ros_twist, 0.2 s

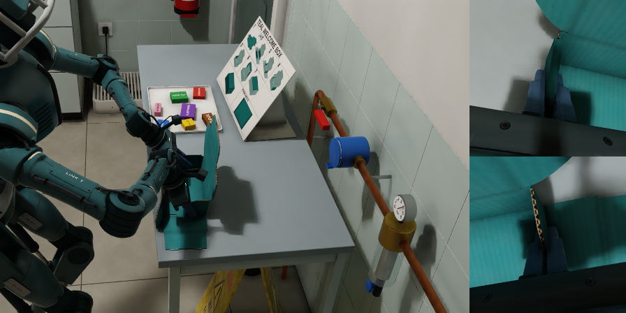R 502 -95 798, 40 1 -92, -1 -100 -1, 2. L 511 106 818, 70 -2 -71, -5 -100 -1, 8. Base. Camera 331 -1325 1948, 18 78 -60, 98 -17 7

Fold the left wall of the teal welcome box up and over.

right_twist: {linear: {x: 0.000, y: 0.000, z: 0.000}, angular: {x: 0.00, y: 0.00, z: 0.00}}
right_gripper: {position: 0.000}
left_twist: {linear: {x: 0.000, y: -0.001, z: -0.025}, angular: {x: 0.01, y: 0.00, z: -0.03}}
left_gripper: {position: 0.009}
cmd_vel: {linear: {x: 0.000, y: 0.000}, angular: {z: 0.00}}
